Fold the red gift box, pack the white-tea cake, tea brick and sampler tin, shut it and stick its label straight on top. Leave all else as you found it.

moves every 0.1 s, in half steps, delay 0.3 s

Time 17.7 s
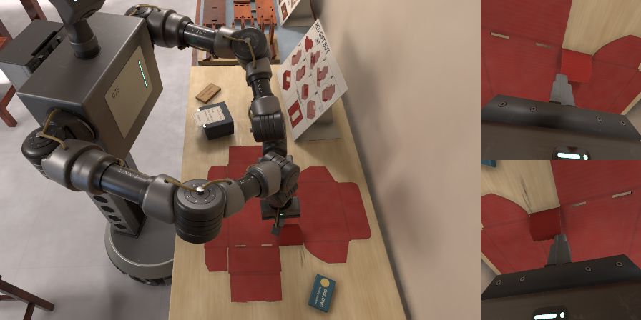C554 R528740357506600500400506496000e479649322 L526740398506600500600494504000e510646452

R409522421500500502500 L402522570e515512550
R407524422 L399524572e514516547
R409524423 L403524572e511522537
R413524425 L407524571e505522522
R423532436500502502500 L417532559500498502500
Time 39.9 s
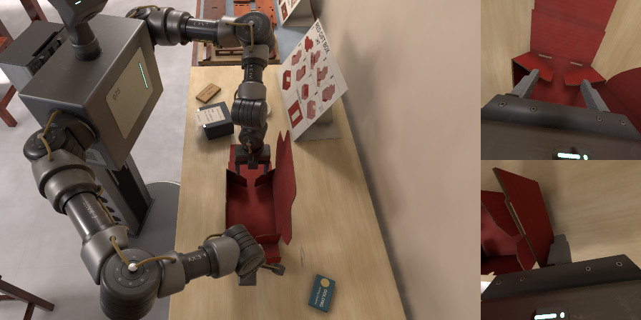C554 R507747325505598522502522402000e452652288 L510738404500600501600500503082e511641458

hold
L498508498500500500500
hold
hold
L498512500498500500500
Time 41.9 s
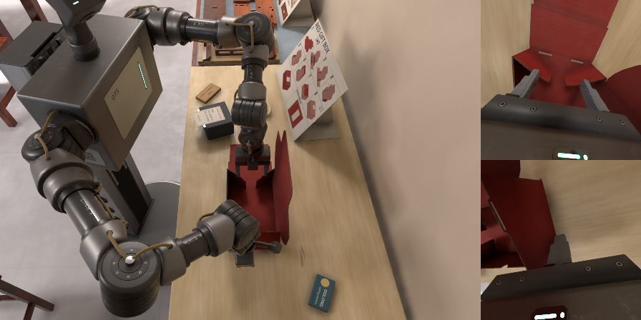C554 R506737337511599513503513401000e456646291 L510739403501600499600499503081e512642459

R506504531487500490500
R511506511495500491540
R515504508501500492536
R500504498501500504500 L504502497500500500500
L504500499
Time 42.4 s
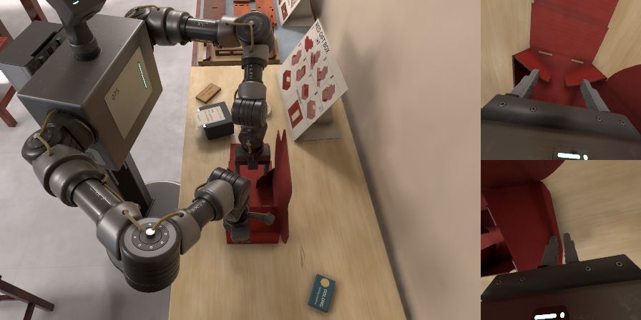C554 R506735346521598500503499400028e463643299 L510739404501600499600499503082e512642459

hold
hold
hold
R504506503499502496512 L497506496
R510508511499504490525 L497508496
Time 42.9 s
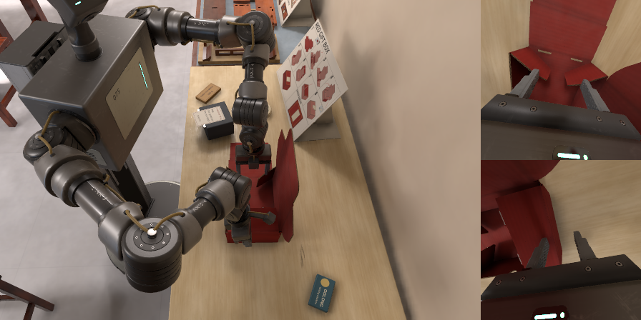C554 R506735346519598500503500400049e463642299 L511738404501600499600499503082e512641459

R514508516500504488500 L497510496
R517510518500502488507 L498510498
R520520513500502486500 L498510500
R523530509500500482487
R524532515500500482500
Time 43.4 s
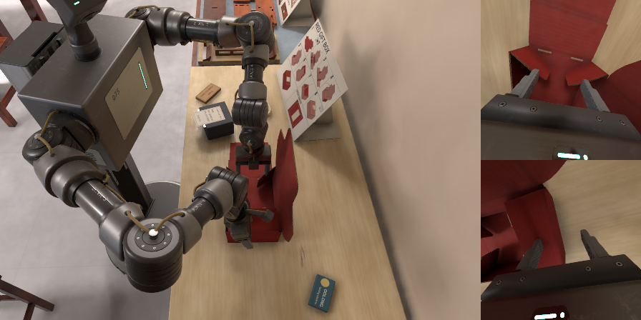C554 R508736348526597500501500400074e463643299 L511738404501600499600499503082e512641459

R523528523500500484497
R524532525498500488500
R520536517499502490481
R514538500
R506536485500500498490
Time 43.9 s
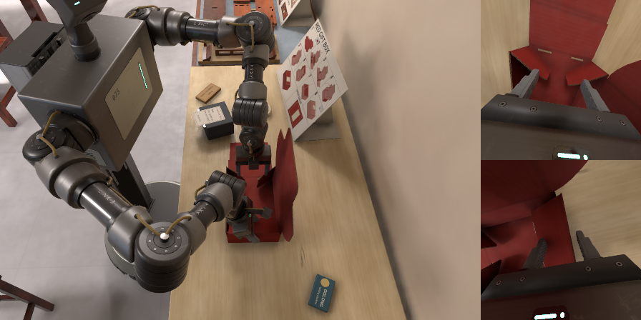C554 R513742353539592501502500400058e466650301 L511738404501600499600499503082e512642459

R501532480500500500490
R501520480500500498474
R501516480
R502516484
hold
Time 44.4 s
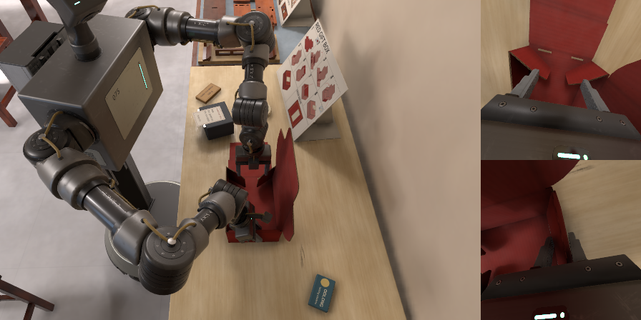C554 R516750352543590500501500400019e465658301 L511738404501600499600499503081e512641459

hold
hold
hold
hold
hold
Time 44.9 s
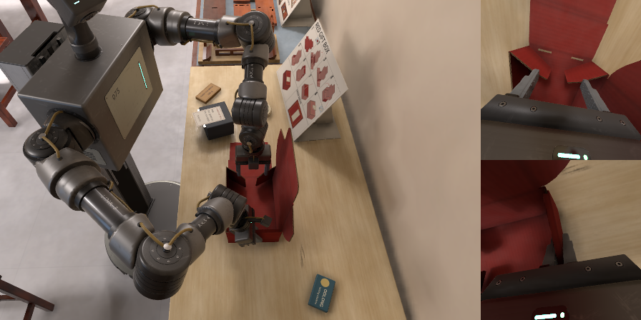C554 R516751351543590501502500400009e464659299 L511738404501600499600499503081e512642459

R501516494
R501524494
R501528494
R501526494e505506507
R501530494e504510503
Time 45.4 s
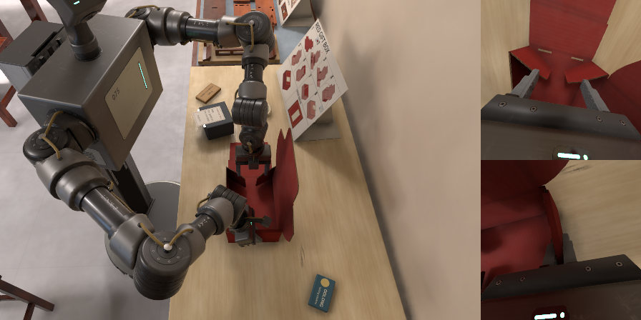C554 R516752351543590501502500400009e464660299 L511738404501600499600499503081e512642459

R501532494
R501536494
R503536494
R503538494
R503540494499500496500
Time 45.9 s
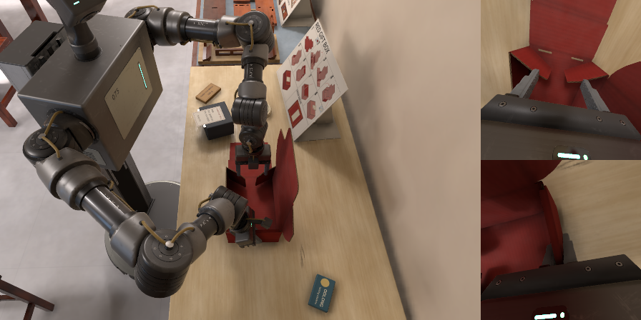C554 R515753351541591500501500400010e465660300 L510738404501600499600499504082e512642459

hold
R505540493
hold
hold
R507532493 L501510510502502502500
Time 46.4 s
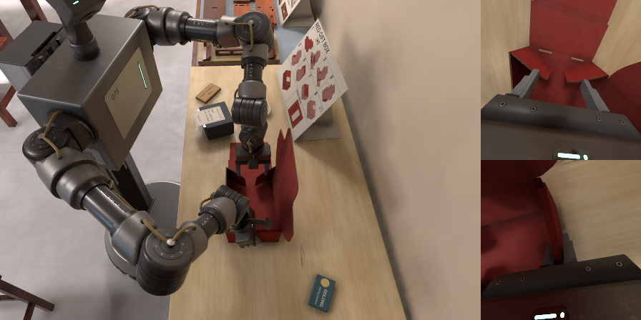C554 R515754351539592500501500400010e466660301 L510738404501600499600499504081e512642459

R507528495 L499510520503504504500
R507522495 L498508531
R507520495 L497504535
R507518495 L498486533
L498466531502506500481
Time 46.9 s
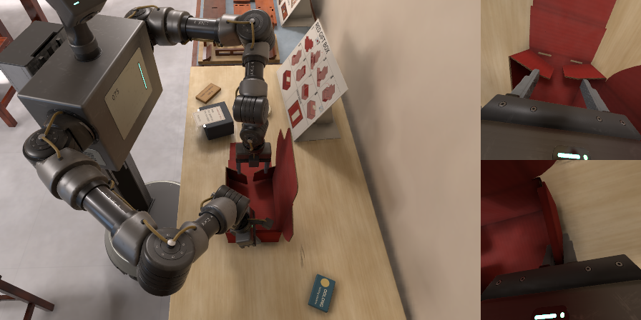C554 R515754351538592500501500400010e466659301 L510738407500600499600500503081e513642462

L498468547503538494500
L499486567504572487464e499458540
L503502580506590485500
L505512582508594487475
L501528587507594495500
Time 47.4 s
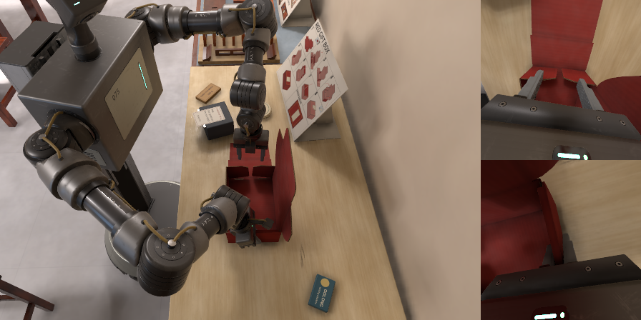C554 R515754351538592500501500400009e466659301 L509733420505600500597495475052e514634472

L498544591504594503479e510518589
R507518495 L497556595506594511500
L497562595506592515487
L496568577504578514500e501566585
L499568555503558510500e501578564
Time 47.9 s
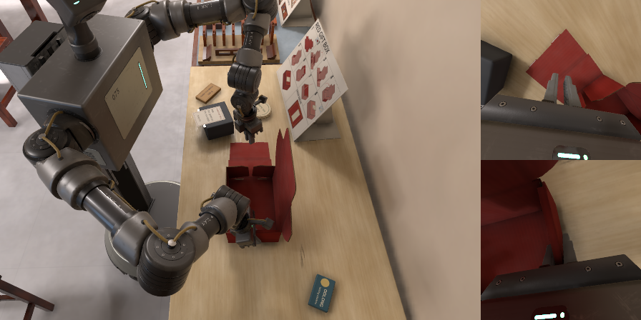C554 R515754351538592500501500400009e466659301 L509739442509600498550494414009e516634488

L500560528503534504500
L501548506502516502500
L503530492500506500500
L502516486500502500500
L504508481
